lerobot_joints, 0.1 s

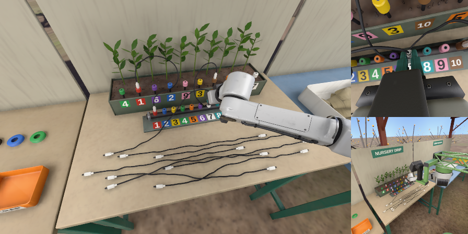R joints 58 69 -103 105 35 -63 61, 949 -75 80, 59 -1 -81, -1 -100 0, 11. Torso joints 460. Base. Head -12 50. Camera 516 179 537, 63 -13 -77, -21 -98 0
{"j1.pos": 58.2, "j2.pos": 69.0, "j3.pos": -103.4, "j4.pos": 105.5, "j5.pos": 34.6, "j6.pos": -63.2, "j7.pos": 60.9, "grip.pos": 12, "t1.pos": 459.5, "forward.pos": 0.0, "left.pos": 0.0, "turn_left.pos": 0.0, "pan.pos": -11.9, "tilt.pos": 50.0}

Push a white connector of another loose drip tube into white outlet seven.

{"j1.pos": 57.1, "j2.pos": 67.9, "j3.pos": -104.3, "j4.pos": 102.5, "j5.pos": 36.2, "j6.pos": -62.2, "j7.pos": 59.7, "grip.pos": 0, "t1.pos": 458.1, "forward.pos": 0.1, "left.pos": 0.0, "turn_left.pos": 0.0, "pan.pos": -11.9, "tilt.pos": 50.0}
